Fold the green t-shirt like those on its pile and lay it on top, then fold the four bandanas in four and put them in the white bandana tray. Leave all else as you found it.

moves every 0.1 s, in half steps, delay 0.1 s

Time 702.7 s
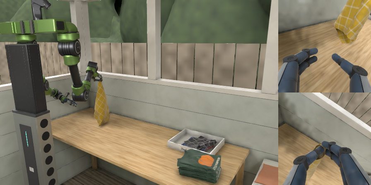C514 R406601785541556572589456484000t500493646i512501647m488504648e387608670 L336669807581557516523494403036t500527645i512475646m488474646e286603737

L561518444504486497500
L568520441506484497500
L573522439506484497500
L575524440506484497500
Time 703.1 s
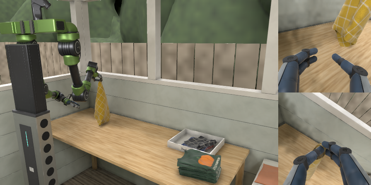C514 R406601785541556572589456484000t500493646i512501647m488504648e387608670 L346672798580556523530497405036t500527645i512475646m488474646e288608723

L576524445505484496500
L577526453506484494500
L577528462505484496500
L575530470505484496500
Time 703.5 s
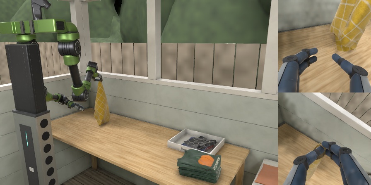C514 R406601785541556572589456484000t500493646i512501647m488504648e387608670 L357675792579553531537498407036t500527645i512475646m488474646e289610715

L572530475505486496500
L567528481505488496500
L562526485505490496500
L556524489504490497500
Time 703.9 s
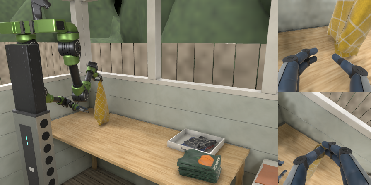C514 R406601785541556572589456484000t500493646i512501647m488504648e387608670 L368679788577551538544500410036t500527645i512475646m488474646e291610712

L540516492
hold
L508504498
hold
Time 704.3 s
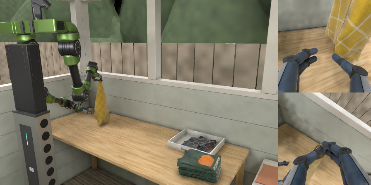C514 R406601785541556572589456484000t500493646i512501647m488504648e387608670 L374682787576550541548500412036t500527645i512475646m488474646e292610712

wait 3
L504504502
L509506505
L517506507
L520508506
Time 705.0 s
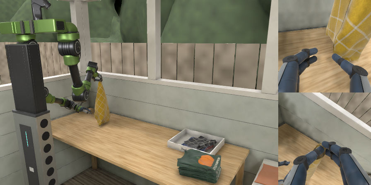C514 R406601785541556572589456484000t500493646i512501647m488504648e387608670 L375682787576550541548500412036t500527645i512475646m488474646e293610713

L521510502
L522510501
L521508495
L519508490
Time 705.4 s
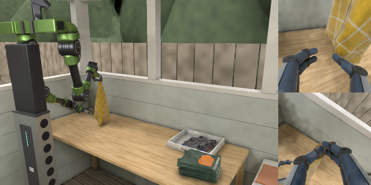C514 R406601785541556572589456484000t500493646i512501647m488504648e387608670 L378683788576550541548500412036t500527645i512475646m488474646e294610715

L518508487
L519508485
L518506483
L518506483
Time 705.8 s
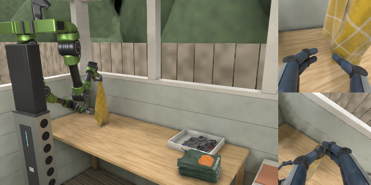C514 R406601785541556572589456484000t500493646i512501647m488504648e387608670 L382684786576550541548500412036t500527645i512475646m488474646e296609716

L516504483
L513504484
L508502489
hold
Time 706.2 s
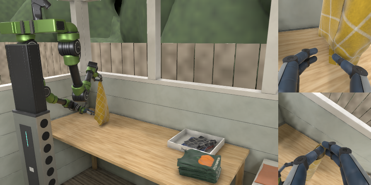C514 R406601785541556572589456484000t500493646i512501647m488504648e387608670 L384685784576550541548500412036t500527645i512475646m488474646e296609715

hold
hold
hold
hold
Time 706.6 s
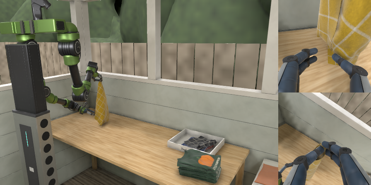C514 R406601785541556572589456484000t500493646i512501647m488504648e387608670 L385685783576550541548500412036t500527645i512475646m488474646e296610715

hold
L497502501
L483496507501502498500t500496500i500504500m500505500
L467492514502506496500
